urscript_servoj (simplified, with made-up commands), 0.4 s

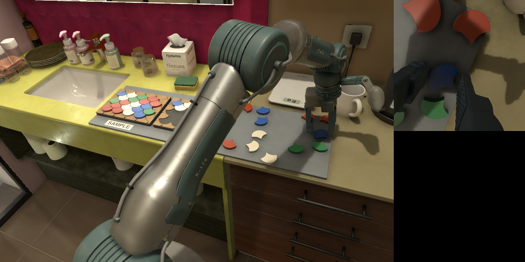R joints 20 50 71 -12 55 163, 672 -284 860, 1 -18 -98, 6 -98 18, 43. Torso joints 109. Base. Camera -76 -242 1500, 65 37 -67, 40 -91 -12
servoj([0.3568, 0.8777, 1.2306, -0.2082, 0.9677, 2.8390])
rq_move(132)
set_torso([0.109])
set_base([0.000, 0.000, 0.0000])

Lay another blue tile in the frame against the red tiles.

servoj([0.3564, 0.8929, 1.2360, -0.2114, 0.9480, 2.8489])
